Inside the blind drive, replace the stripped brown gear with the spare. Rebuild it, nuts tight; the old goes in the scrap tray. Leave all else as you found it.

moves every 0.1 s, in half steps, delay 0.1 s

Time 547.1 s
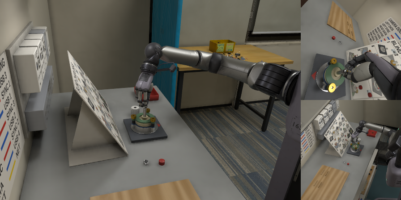C526 R499608462500600500461500408011t512527605i520549605m505551605r492536547e573580509

R499504498i499498499
R499508498
R501512497
R501512497
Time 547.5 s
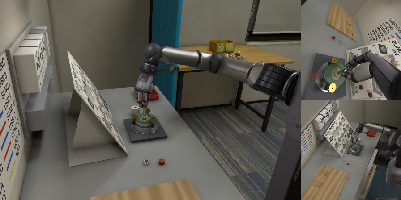C526 R499609462500600500461500408011t512527604i520549605m506551605r492536547e573580509

R502512499
R502512499
hold
hold
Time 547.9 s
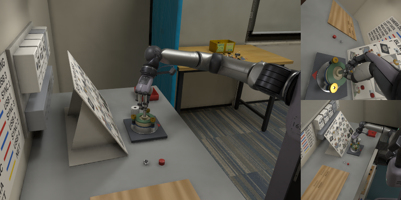C526 R499611462500600500461500408011t512527604i520549605m506551605r492536547e574581509

hold
hold
R501510497
R501522497
R502530499
